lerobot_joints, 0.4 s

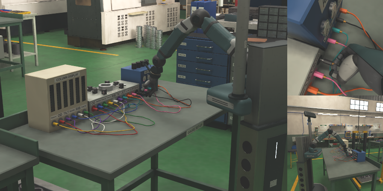R joints -21 46 95 22 111, 629 243 30, 22 68 -70, 18 -73 -66, 0, tips 18 38 105, 19 53 107, 7 43 71. Torso joints 665. Base. Camera -1463 1603 767, 80 -52 -28, -55 -84 0
{"j1.pos": -20.7, "j2.pos": 46.0, "j3.pos": 94.9, "j4.pos": 21.6, "j5.pos": 110.6, "grip.pos": 0, "thumb_x.pos": 17.9, "thumb_y.pos": 37.6, "thumb_z.pos": 105.3, "index_x.pos": 19.1, "index_y.pos": 53.0, "index_z.pos": 106.8, "middle_x.pos": 6.6, "middle_y.pos": 43.2, "middle_z.pos": 70.7, "t1.pos": 665.2, "forward.pos": 0.0, "left.pos": 0.0, "turn_left.pos": 0.0}

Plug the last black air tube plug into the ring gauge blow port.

{"j1.pos": -20.7, "j2.pos": 47.0, "j3.pos": 92.9, "j4.pos": 22.6, "j5.pos": 110.6, "grip.pos": 0, "thumb_x.pos": 18.0, "thumb_y.pos": 40.4, "thumb_z.pos": 104.5, "index_x.pos": 19.4, "index_y.pos": 50.1, "index_z.pos": 106.1, "middle_x.pos": 6.6, "middle_y.pos": 43.2, "middle_z.pos": 65.8, "t1.pos": 665.2, "forward.pos": 0.0, "left.pos": 0.0, "turn_left.pos": 0.0}
